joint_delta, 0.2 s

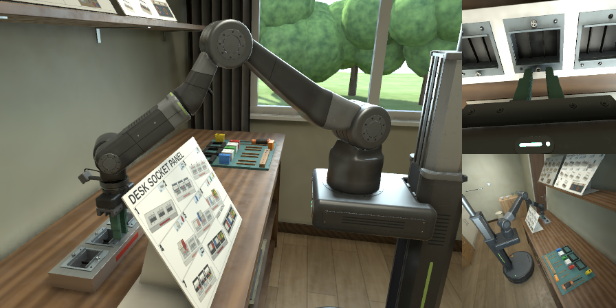R joints -29 68 56 0 56 -151, 662 258 62, 0 0 -100, 1 -100 0, 20. Torso joints 520. Base. Camera 213 969 541, 20 -93 -32, -98 -21 0

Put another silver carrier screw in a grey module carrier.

R517472528500500503500 B500500500
